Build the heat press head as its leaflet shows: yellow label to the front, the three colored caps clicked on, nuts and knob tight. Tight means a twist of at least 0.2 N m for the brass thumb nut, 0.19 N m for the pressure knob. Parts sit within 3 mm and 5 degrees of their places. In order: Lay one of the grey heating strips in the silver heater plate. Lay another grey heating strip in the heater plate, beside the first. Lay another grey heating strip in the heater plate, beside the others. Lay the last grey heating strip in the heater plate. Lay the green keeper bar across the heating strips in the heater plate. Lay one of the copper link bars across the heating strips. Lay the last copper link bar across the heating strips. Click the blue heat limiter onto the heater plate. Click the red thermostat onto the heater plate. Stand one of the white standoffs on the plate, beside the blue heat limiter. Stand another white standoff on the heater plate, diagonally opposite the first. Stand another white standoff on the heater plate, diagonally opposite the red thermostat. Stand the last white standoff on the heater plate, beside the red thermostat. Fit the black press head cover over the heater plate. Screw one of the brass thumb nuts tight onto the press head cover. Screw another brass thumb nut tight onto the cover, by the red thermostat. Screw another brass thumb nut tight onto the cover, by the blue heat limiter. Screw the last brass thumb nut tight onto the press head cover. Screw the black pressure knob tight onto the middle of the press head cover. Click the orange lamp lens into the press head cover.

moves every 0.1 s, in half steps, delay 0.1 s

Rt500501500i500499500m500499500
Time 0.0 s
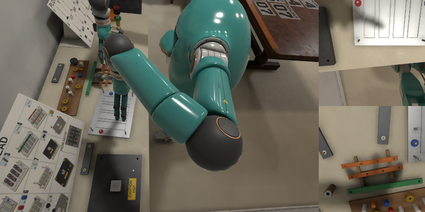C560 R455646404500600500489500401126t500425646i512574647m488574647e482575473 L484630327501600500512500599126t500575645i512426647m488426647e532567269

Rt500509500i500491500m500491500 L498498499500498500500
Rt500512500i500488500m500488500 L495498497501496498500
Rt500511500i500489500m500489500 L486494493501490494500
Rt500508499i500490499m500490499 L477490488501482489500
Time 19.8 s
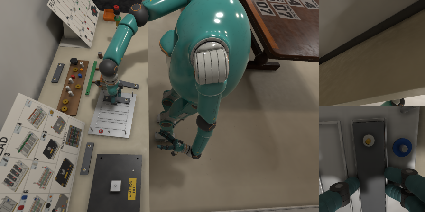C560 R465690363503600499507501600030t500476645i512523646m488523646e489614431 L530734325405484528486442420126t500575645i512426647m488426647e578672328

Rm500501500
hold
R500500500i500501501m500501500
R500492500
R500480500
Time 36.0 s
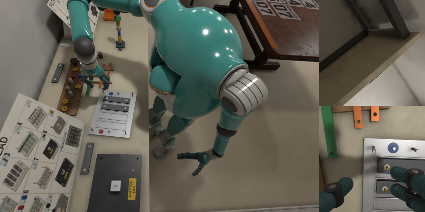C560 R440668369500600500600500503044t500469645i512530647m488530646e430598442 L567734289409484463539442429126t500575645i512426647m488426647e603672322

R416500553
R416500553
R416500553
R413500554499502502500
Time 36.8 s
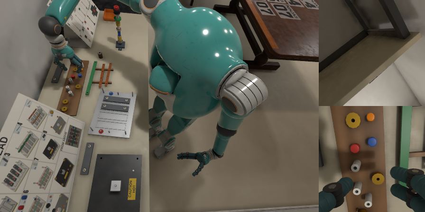C560 R403668392500600500600500503044t500469645i512530647m488530646e436591457 L567734289409484463539442429126t500575645i512426647m488426647e603672322

R414504553
R416508553
R420518551
R426528547
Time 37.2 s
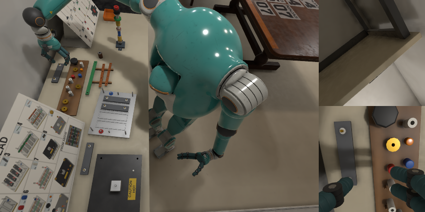C560 R387670403500600500600500503044t500469645i512530647m488530646e436592457 L567734289409484463539442429126t500575645i512426647m488426647e603672322

R443540536
R460548525
R478548511
R493538505
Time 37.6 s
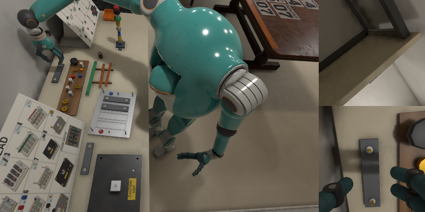C560 R375680410500600500600500503044t500469645i512530647m488530646e433599451 L567734289409484463539442429126t500575645i512426647m488426647e603672322

R499520502
R500506500
hold
hold
hold
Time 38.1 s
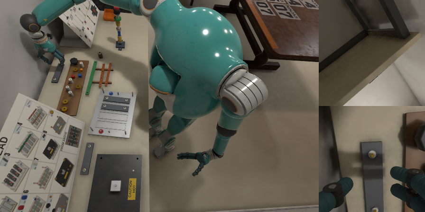C560 R375683410500600500600500503044t500469645i512530647m488530646e433601451 L567734289409484463539442429126t500575645i512426647m488426647e603672322

R500502500
R501518498
R501536498
R500546500
R500544500
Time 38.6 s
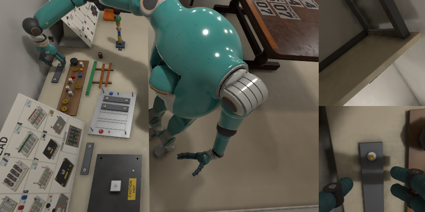C560 R375688410500600500600500503044t500469645i512530647m488530646e433603450 L567734289409484463539442429126t500575645i512426647m488426647e603672322

R498534499
R500520500
R500510500
hold
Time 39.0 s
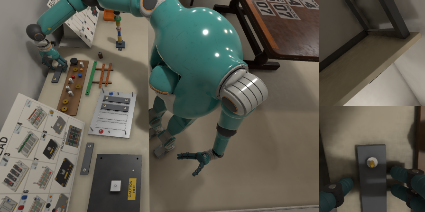C560 R375694409500600500600500502044t500469645i512530647m488530646e433607448 L567734289409484463539442429126t500575645i512426647m488426647e603672322

hold
Rt500505500i500495500m500495500
hold
hold
R500504500t500505500i500495500m500496500
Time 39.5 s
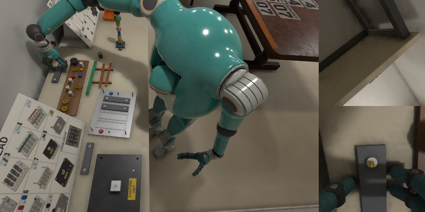C560 R375694409500600500600500502039t500472645i512529646m488528646e433607448 L567734289409484463539442429126t500575645i512426647m488426647e603672322

Rt500505500i500495500m500496500
Rm500496500
Rt500505500i500495500m500496500
Rt500499500i500495500m500501500
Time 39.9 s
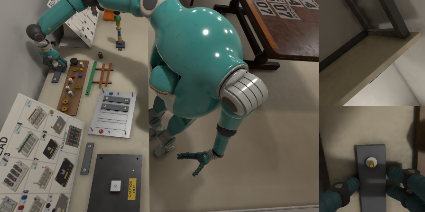C560 R375694409500600500600500502030t500477646i512524647m488524647e433607448 L567734289409484463539442429126t500575645i512426647m488426647e603672322

Rt500501500i500499500m500499500
Rt500506498i500496499m500495499
Rt500513496i500492498m500491498
Rt500516495i500489497m500488497
R500496500t500514495i500489497
R500482500t500514495i500488497m500487497
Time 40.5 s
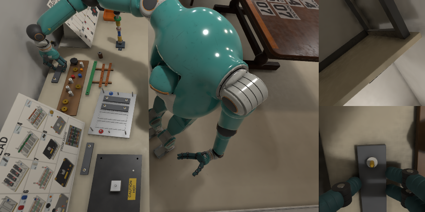C560 R375694409500600500600500502027t500479645i512524646m488523646e433607448 L567734289409484463539442429126t500575645i512426647m488426647e603672322

R501462498500494500500
R507446495500482500500
R518438487500472500500
R532432478500468500500
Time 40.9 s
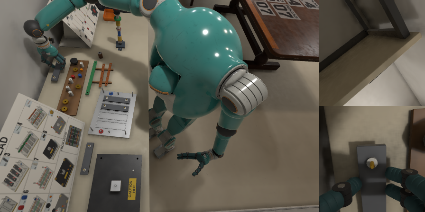C560 R376687409500600500600500509027t500479645i512523646m488523647e433603450 L567734289409484463539442429126t500575645i512426647m488426647e603672322

R543440468500466500500
R553450462500464500500
R561462457498464499500e507470513
R566472455499464497500
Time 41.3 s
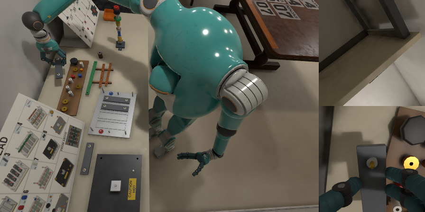C560 R385674403499600500594501534027t500479645i512523646m488523647e435595455 L567734289409484463539442429126t500575645i512426647m488426647e603672322

R567480453501466498500
R568486452501466498500
R568488452498464499500
R568494452498464499500
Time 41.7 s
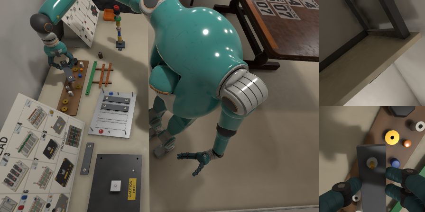C560 R401669391499600500580501560027t500479645i512523646m488523647e436592456 L567734289409484463539442429126t500575645i512426647m488426647e603672321

R568498452500464500500
R570498451501464498500
R570498451499464497500
R568500452499466497500
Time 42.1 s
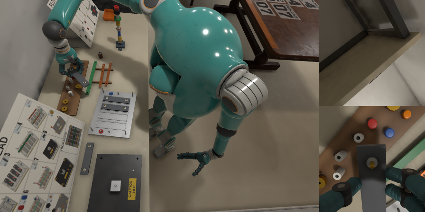C560 R414668382499600500563501577027t500479645i512523646m488523647e434593453 L567734289409484463539442429126t500575645i512426647m488426647e603672321

R568500452498466499500e484508465
R570500451500464500500
R570500451500464500500
R568500452499464497500
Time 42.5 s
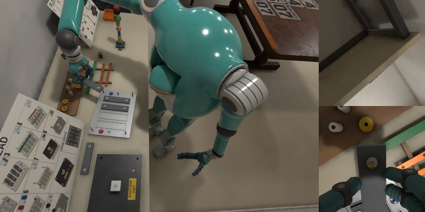C560 R429668372499600499541501591027t500479645i512523646m488523647e431595446 L567734289409484463539442429126t500575645i512426647m488426647e603672322

R567500453499466497500
R561500457500470500500
R550502465500474500500
R535504475500482500500
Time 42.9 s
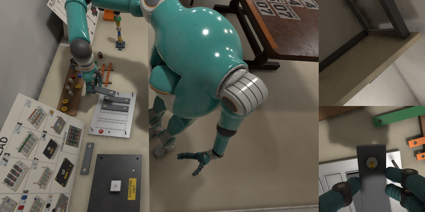C560 R444669362500600499516501599027t500479645i512523646m488523647e427600435 L567734289409484463539442429126t500575645i512426647m488426647e603672322

R521506486499488497500
hold
R503500499500500500500
hold
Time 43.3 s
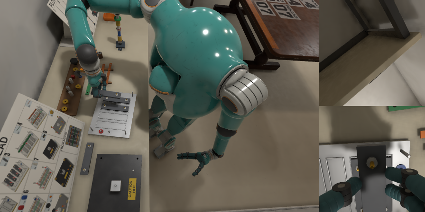C560 R449669358500600499507501600027t500479645i512523646m488523647e427602430 L567734289409484463539442429126t500575645i512426647m488426647e603672322

R500500500
B500502500
Rm500487495 B502508500
B503516501
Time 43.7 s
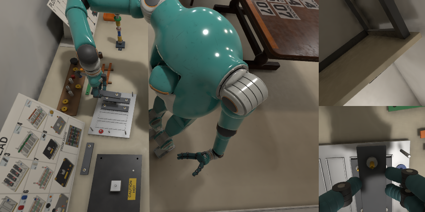C560 R449670358500600499507501600027t500479645i512523646m488523647e427602429 L567734288409484463539442429126t500575645i512426647m488426647e603672320

B504524501
B505529502
B506530502
B506528501
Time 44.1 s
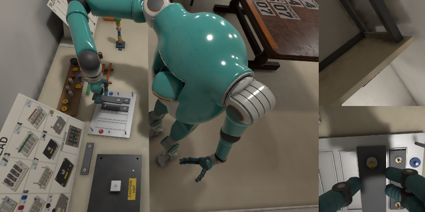C560 R453669349500600499507501600027t500479645i512523646m488523646e430602421 L571734280409484462540442429126t500575645i512426647m488426647e606672313

B505524501
B503517501
B501509501
hold
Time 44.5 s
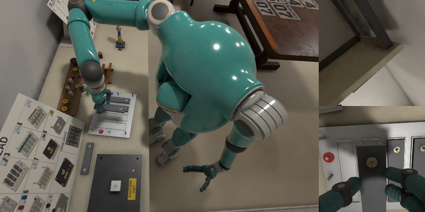C560 R457669338500600499506501600026t500479645i512523646m488523646e434602409 L576735269409484462540442429126t500575645i512426647m488426647e611672302

hold
hold
hold
R501498498
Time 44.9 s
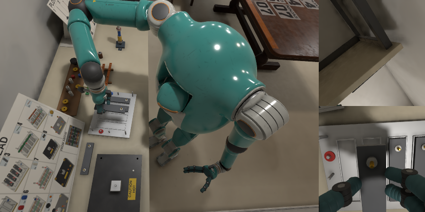C560 R457670338500600499506501600027t500479645i512523646m488523646e434602410 L575734270409484462540442429126t500575645i512426647m488426647e611672303

hold
hold
R500500500
R502502501
R502510501
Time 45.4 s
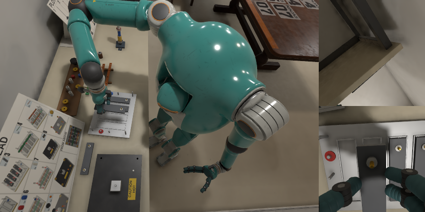C560 R457669338500600499506501600027t500479645i512523646m488523646e434602410 L576734270409484462540442429126t500575645i512426647m488426647e611672303

R502526501
R501544498
R501558498
R500562500
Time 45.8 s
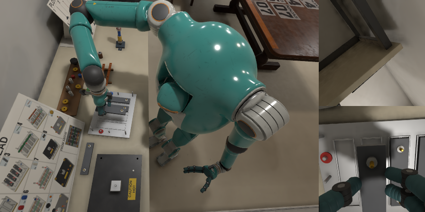C560 R457677338500600499506501600027t500479645i512523646m488523646e435608409 L576734270409484462540442429126t500575645i512426647m488426647e611672303

R500552500
R499536502
R499518502
hold
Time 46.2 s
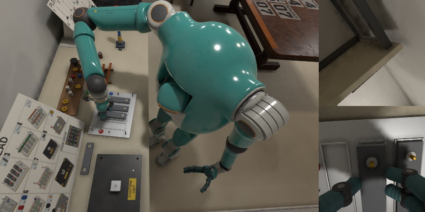C560 R457686338500600499506501600027t500479645i512523646m488523646e436612409 L576734270409484462540442429126t500575645i512426647m488426647e611672303

hold
R501506498
R501514498501498498500
R501512498
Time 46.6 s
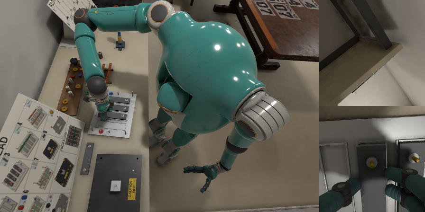C560 R457688338500600499506501600027t500479645i512523646m488523646e436613409 L576734270409484462540442429126t500575645i512426647m488426647e611672303

R500506500
R500506500
hold
R500504500
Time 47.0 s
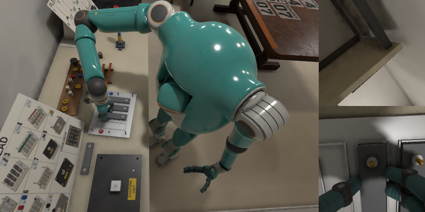C560 R457690338501600499505501600027t500479645i512523646m488523646e436614408 L576734270409484462540442429126t500575645i512426647m488426647e611672303

hold
hold
R502502501503500499500
R501502503504500500500
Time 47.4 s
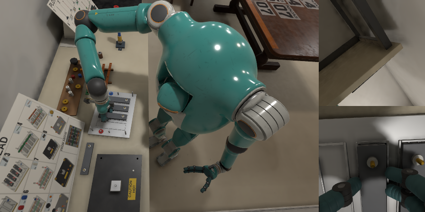C560 R457690338501600499505501600026t500479645i512523646m488523646e436614408 L576734270409484462540442429126t500575645i512426647m488426647e611672303

hold
R501504503503500499500
hold
hold
hold
